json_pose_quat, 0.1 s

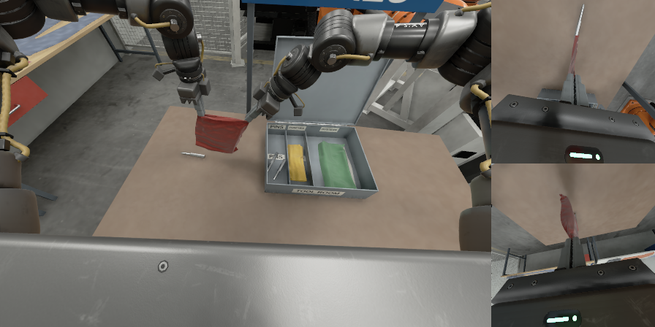R 541 5 1105, 8 57 -82, -99 13 0, 2. L 559 168 1107, 1 0 -100, 99 -12 1, 2. Base. Head 2 58. Camera 119 2 1492, 53 2 -85, 4 -100 0
{"right": {"position": [0.541, 0.005, 1.105], "rotation": [0.229, -0.631, 0.714, 0.200], "gripper": 0.002}, "left": {"position": [0.559, 0.168, 1.107], "rotation": [0.000, 0.750, 0.661, 0.004], "gripper": 0.002}, "base": [0.000, 0.000, 0.000], "head": [0.036, 1.013]}

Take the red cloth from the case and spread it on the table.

{"right": {"rotation": [0.228, -0.631, 0.714, 0.199], "gripper": 0.000}, "left": {"position": [0.560, 0.169, 1.107], "rotation": [-0.001, 0.750, 0.662, 0.005], "gripper": 0.000}, "head": [0.038, 1.013]}
